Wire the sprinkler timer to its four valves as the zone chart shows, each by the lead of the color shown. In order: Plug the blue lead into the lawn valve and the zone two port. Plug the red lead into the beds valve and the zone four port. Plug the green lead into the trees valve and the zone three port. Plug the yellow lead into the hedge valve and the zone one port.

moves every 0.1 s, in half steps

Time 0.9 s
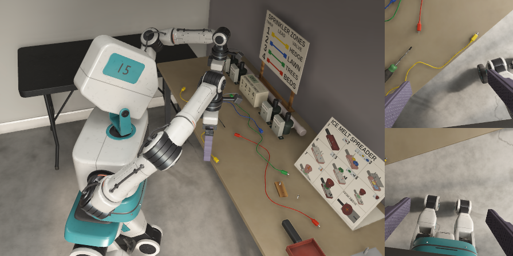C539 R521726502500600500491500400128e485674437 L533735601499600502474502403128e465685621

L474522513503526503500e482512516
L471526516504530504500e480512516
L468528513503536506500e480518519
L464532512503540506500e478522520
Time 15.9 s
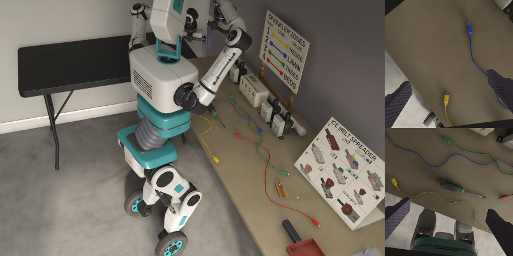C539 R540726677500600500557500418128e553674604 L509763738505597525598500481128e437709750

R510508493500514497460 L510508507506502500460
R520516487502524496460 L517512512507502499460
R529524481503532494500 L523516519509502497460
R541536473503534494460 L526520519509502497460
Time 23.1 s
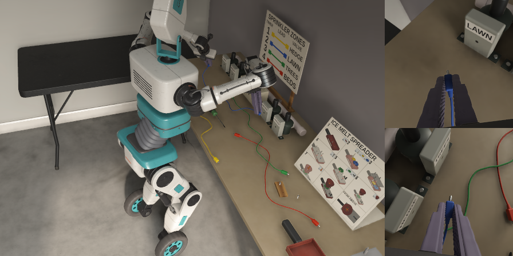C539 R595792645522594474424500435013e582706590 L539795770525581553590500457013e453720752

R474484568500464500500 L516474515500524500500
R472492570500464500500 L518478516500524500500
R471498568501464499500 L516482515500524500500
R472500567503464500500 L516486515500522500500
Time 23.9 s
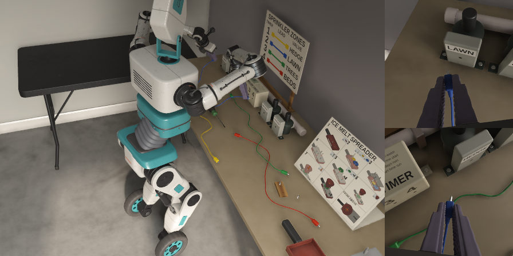C539 R583790676533594489471499404013e575706611 L547791777543581540569500427013e445720753

R476504569500464500500 L519514512501524499500
R478508573503464500500 L518516511500524500500
R481514573503464500500e477512540 L521520508500522500500
R486520573500464500500 L520522506500522500500
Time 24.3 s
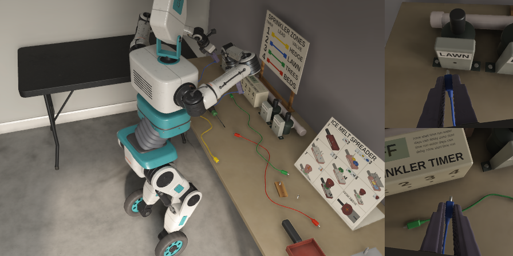C539 R578793692534594499498500400013e571709620 L551795779549581532554500416013e445722753

R495526571500464500500 L518526505500524500500e508504500
R502532567503464500500 L517526503500524500500
R510534551503466500500 L513522502500522500500
R514530536500470500500 L508518500500520500500
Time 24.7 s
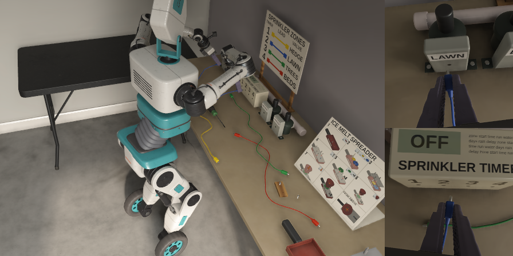C539 R579800705533594508525500403013e567716627 L554800780554581523539500408013e446724753

R511520520500478500500 L506512500501514499500
R507512510501486499500 L503508500500508500500
hold
hold
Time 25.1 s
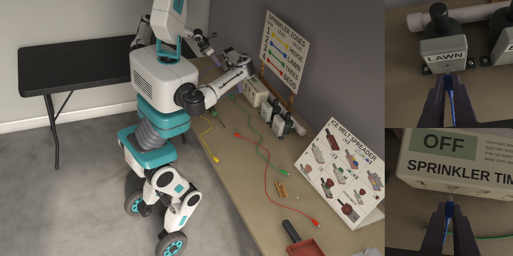C539 R580802707533594512533500406013e568719628 L555801780555581520534500406013e447726753

hold
R504498502 L506500500
R510498505 L510498502
R513500505 L514498503
R514500503 L515500505
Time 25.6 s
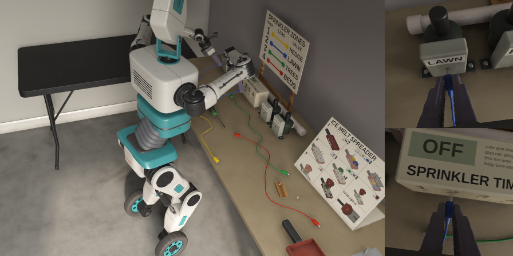C539 R582802708533594511533500406013e568719628 L556801780555581520534500406013e449726753

R514500506 L515500505
R517500506 L515498505501500499500
R520500506 L520498506
R524500508 L522500509502500496500
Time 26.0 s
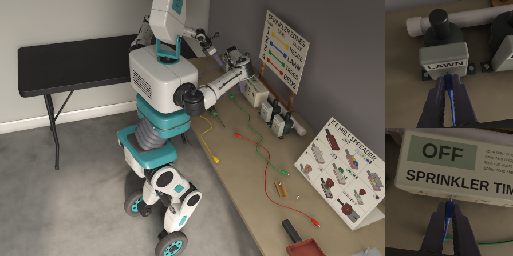C539 R583802708531594511533500406013e567721629 L558801781555581520534500406013e451726753

R529500511503500494500 L527500511
R534500512 L529500511
R532500511 L527500511503500494500
hold
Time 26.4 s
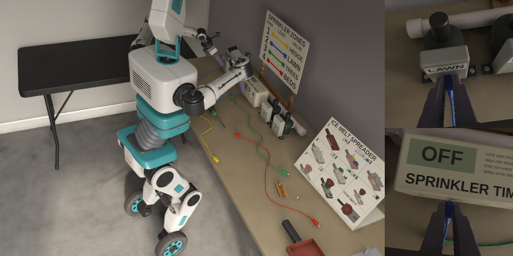C539 R584802709531595510533499406013e567721629 L559801781554582520534500406013e453726753

hold
R532500511504500493500 L528500509
R534500512 L531500512502500493500
R536500513 L534500512
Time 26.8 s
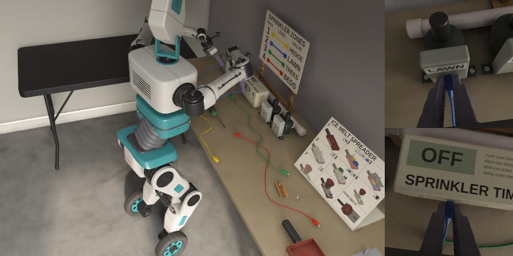C539 R584802709531595511534500406013e567722629 L559801781554582519533500406013e453727753

R538500514503500492500 L536500513
R541500514 L538500514
hold
hold
R532500511 L529500511
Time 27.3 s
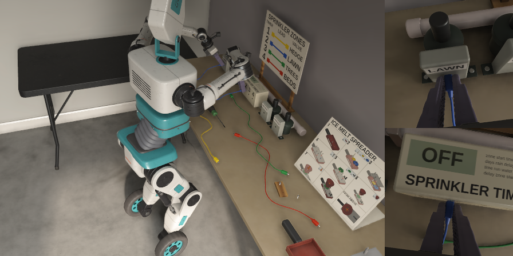C539 R584802709531595510534499406013e566722630 L560801781554582519534500406013e454727753

R525500509 L524500508
R520500506504502496500 L517500506504500493500
R511500503 L511498503503500494500
R506500500 L506498500
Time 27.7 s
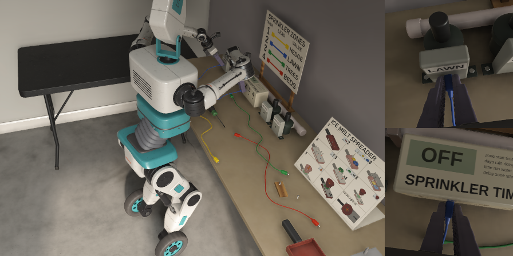C539 R584802709531594511533499406013e567721629 L559801781554582520534500406013e452726753

R499500499501500499500 L500498500
L499498499500500497500
R497498500 L497498500
hold
hold
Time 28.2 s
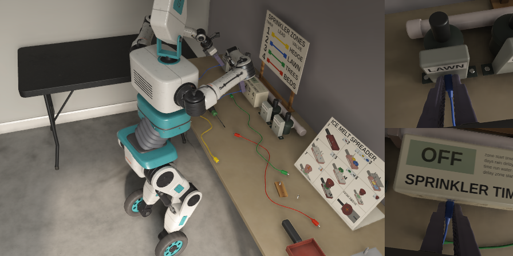C539 R584802709532594511533500406013e568720628 L559801781555581520534500406013e451726753

R500498500500500500512 L500498500500500500512
R500498500500500500517 L500498500500500500517
R501498499 L501498499
R501500499
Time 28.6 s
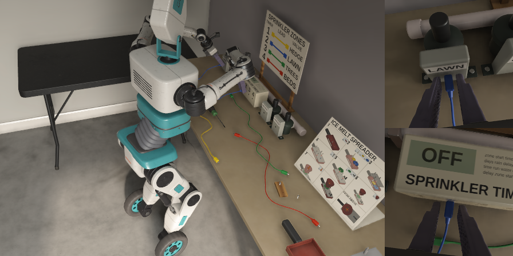C539 R584802709532594511533500406030e568720628 L560801781555581520534500406025e451726753

hold
R500498500 L499498501
R499484499 L497482500500496500500
R497468491500502500500 L495464494499492501500
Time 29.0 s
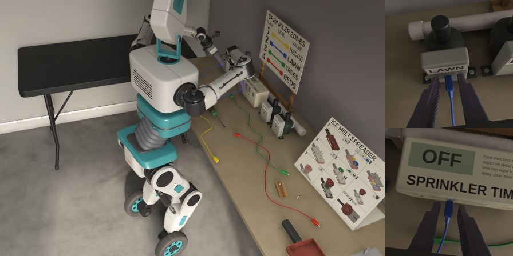C539 R584800708532594511533500406030e568720628 L559798781555581521536500407030e451726753

R494452470501508499500 L485450484498480504500
R492442450501512499500 L478446471497468506500e497456494
R497446432499512499500 L473448457496464507500
R504458422499512499500 L472456444496464507500
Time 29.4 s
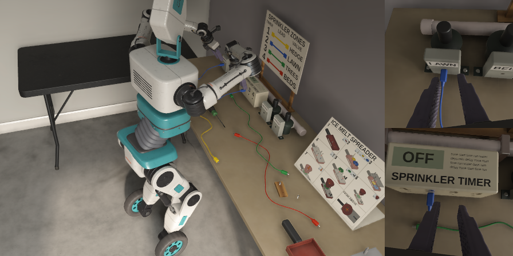C539 R583788696535593509525500403030e572710619 L554787773546584531556500417030e449717752

R510468417499512499500 L475468435496462507500
R513476414500512500500 L481478430496462507500
R519486411500512500500 L484488430493462507500
R523492413499512499500e518478428 L487494430493462507500
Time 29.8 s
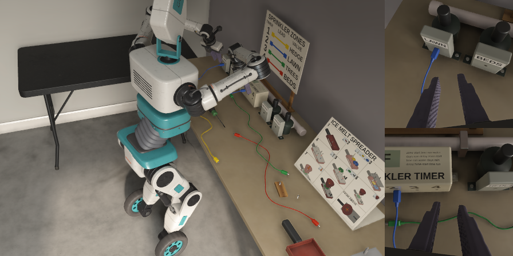C539 R587783677536593507517501401030e578703603 L550782758531587539578500437030e455711750

R523496413499512499500e514480430 L488498429494464505500
R524498412499512499500 L488502426493464504500
R527500412499512499500 L491502426491462503500
R526502413499514499500 L491504426491462503500
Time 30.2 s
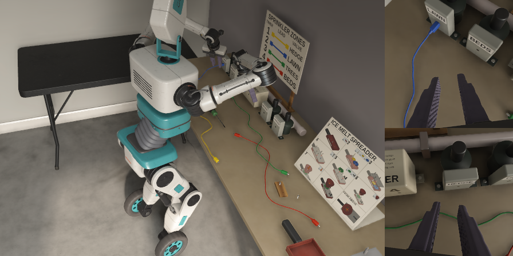C539 R592783660538592504509501400030e581701586 L548782744519589541591500458030e467707745

R527500415499514499500 L493504428493464504500e558482468
R527500412499512499500 L494502426491464503500
R527500412499512499500 L494500423491462503500
R527500415499512499500e494506423 L493500425491462503500
